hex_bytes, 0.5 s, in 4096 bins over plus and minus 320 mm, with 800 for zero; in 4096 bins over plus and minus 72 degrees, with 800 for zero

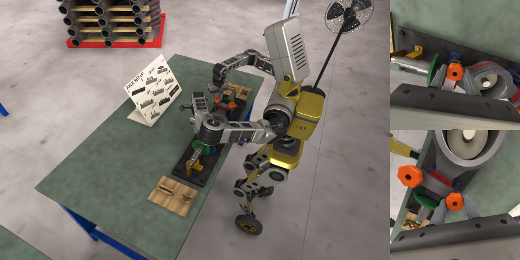R 140 944 1122, 0 100 0, -94 0 -34, 39. L 21 943 879, 0 100 0, 38 0 92, 40. Base. Camera 1933, 0 74 68, 100 -1 0

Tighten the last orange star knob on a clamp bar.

8007FB8027FF7FFE2FBB97FF8018028007ECE25FF4800800800
